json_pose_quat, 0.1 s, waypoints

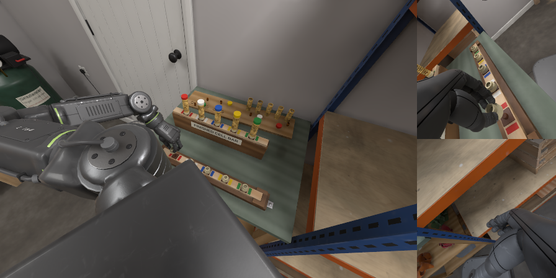R 262 -329 105, -14 87 -48, 76 -21 -61, 81, tips 13 -10 103, 18 89 104, 3 90 105, -11 90 102, -24 88 86. L 185 415 89, 0 0 -100, -50 87 0, 11, tips 12 -27 104, 20 -50 105, 5 -52 105, -8 -36 47, -18 -35 43. Base. Head 53 53. Camera 94 60 594, 36 49 -80, 80 -60 0
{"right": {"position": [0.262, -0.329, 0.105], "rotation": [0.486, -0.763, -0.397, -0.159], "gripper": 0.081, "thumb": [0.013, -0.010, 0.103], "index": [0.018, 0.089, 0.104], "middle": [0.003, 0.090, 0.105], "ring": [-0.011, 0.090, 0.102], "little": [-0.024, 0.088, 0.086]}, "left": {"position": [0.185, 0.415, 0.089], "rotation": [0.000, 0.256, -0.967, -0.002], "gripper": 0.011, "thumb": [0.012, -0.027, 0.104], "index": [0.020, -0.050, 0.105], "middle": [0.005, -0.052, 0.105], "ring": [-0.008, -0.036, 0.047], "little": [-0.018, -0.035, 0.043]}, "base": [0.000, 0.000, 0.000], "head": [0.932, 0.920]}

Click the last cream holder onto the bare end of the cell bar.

{"right": {"position": [0.263, -0.329, 0.105], "rotation": [0.483, -0.763, -0.400, -0.155]}, "left": {"position": [0.185, 0.415, 0.088], "rotation": [-0.001, 0.259, -0.966, -0.004], "gripper": 0.000, "thumb": [0.014, -0.034, 0.102], "index": [0.020, -0.046, 0.104], "middle": [0.005, -0.049, 0.104], "little": [-0.018, -0.034, 0.044]}, "head": [0.928, 0.919]}
